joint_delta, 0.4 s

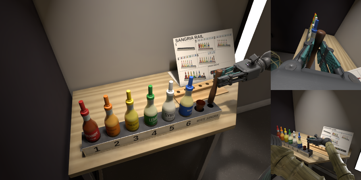R joints 140 115 36 133 -47 -46 -63, 498 -319 215, 39 89 -25, 92 -40 0, 20. Torso joints 603. Camera 208 276 623, 68 -40 -61, -55 -84 -6

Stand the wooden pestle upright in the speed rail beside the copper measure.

R502503493497503497489480
